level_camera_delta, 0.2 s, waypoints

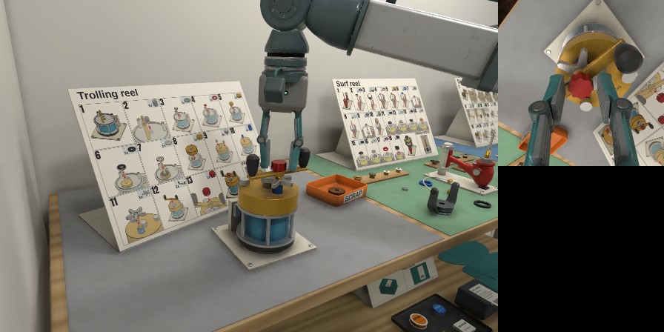R 55 163 524, 0 100 0, -98 0 19, 33. Base. Camera 336, 1 32 95, 100 -3 0

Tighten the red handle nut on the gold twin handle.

R500500500500500500503
